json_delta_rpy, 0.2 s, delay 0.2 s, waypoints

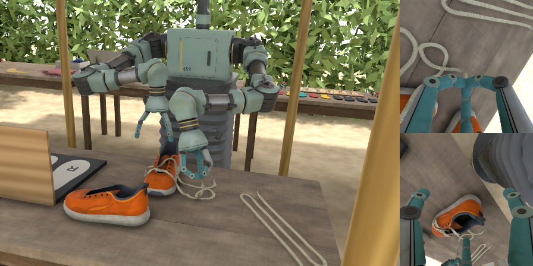R 353 -83 127, 5 6 -100, -37 93 4, 142, tips 0 -82 146, 71 41 146, -71 41 146. L 593 137 87, 22 31 -92, 40 84 38, 0, tips 0 6 134, 6 -5 134, -5 -3 134. Base. Camera 1478 313 535, -93 -19 -32, -22 97 5

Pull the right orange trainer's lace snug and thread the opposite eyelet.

{"right": {"position": {"x": -0.4, "y": -0.4, "z": 0.4}, "index": {"index_x": -0.1, "index_y": 0.4, "index_z": -0.5}, "middle": {"middle_x": 0.6, "middle_y": -0.3, "middle_z": -0.1}}, "left": {"position": {"x": 21.1, "y": 20.1, "z": -25.0}, "rotation": {"roll": 12.2, "pitch": 14.6, "yaw": -35.4}, "thumb": {"thumb_x": 0.0, "thumb_y": -6.6, "thumb_z": -4.6}, "index": {"index_x": -7.5, "index_y": 5.6, "index_z": -6.0}, "middle": {"middle_x": 6.5, "middle_y": 4.6, "middle_z": -5.1}}, "base": {"forward": 0.2, "left": 0.0, "turn_left": 0.0}}
